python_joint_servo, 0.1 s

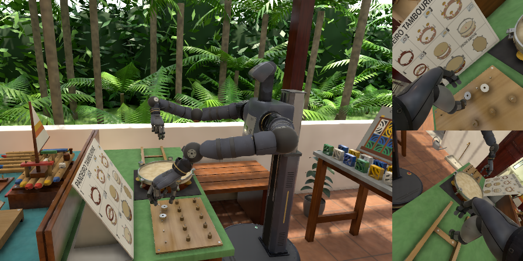R joints 72 33 -46 61 97 -103 -74, 596 -225 129, 0 0 -100, -20 98 0, 38, tips 15 20 124, 24 73 125, 6 73 125, -10 40 66, -22 39 59. L joints 108 67 -120 87 85 -42 21, 608 435 76, 0 0 -100, -100 4 0, 40, tips 15 -19 124, 24 -75 126, 6 -74 126, -10 -40 66, -21 -39 60. Torso joints 606. Base. Camera 652 1300 581, -17 -95 -26, -99 17 4
right.servo_j([1.264, 0.574, -0.809, 1.066, 1.691, -1.804, -1.285])
right.gripper.move(0.038)
right.move_thumb(0.015, 0.020, 0.124)
right.move_index(0.024, 0.073, 0.125)
right.move_middle(0.006, 0.073, 0.125)
right.move_ring(-0.010, 0.040, 0.066)
right.move_little(-0.022, 0.039, 0.059)
left.servo_j([1.892, 1.177, -2.093, 1.514, 1.487, -0.738, 0.371])
left.gripper.move(0.040)
left.move_thumb(0.015, -0.019, 0.124)
left.move_index(0.024, -0.075, 0.126)
left.move_middle(0.006, -0.074, 0.126)
left.move_ring(-0.010, -0.040, 0.066)
left.move_little(-0.021, -0.039, 0.060)
torso.move(0.606)
base.move(0.000, 0.000, 0.000)

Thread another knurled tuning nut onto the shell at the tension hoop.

right.servo_j([1.263, 0.575, -0.809, 1.069, 1.691, -1.804, -1.284])
right.move_middle(0.006, 0.074, 0.125)
right.move_ring(-0.010, 0.040, 0.067)
right.move_little(-0.021, 0.039, 0.059)
left.servo_j([1.834, 1.166, -2.098, 1.494, 1.454, -0.682, 0.395])
left.move_little(-0.021, -0.039, 0.059)
